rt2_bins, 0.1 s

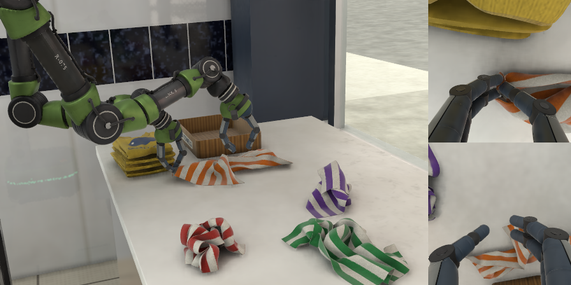R 636 -72 154, 9 0 -100, -95 30 -8, 29, tips 0 -23 145, 12 23 147, -12 23 147. L 476 136 44, 5 0 -100, 99 13 5, 0, tips 0 8 145, 12 -4 146, -12 -5 147. Base. Camera 132 -1485 644, 27 91 -30, 95 -30 -5

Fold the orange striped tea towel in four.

0 129 130 126 128 129 126 195 128 128 128 128 128 128 128 128 128 119 127 128 128 128 128 255 128 128 128 128 128 128 128 128 128 128 128 128
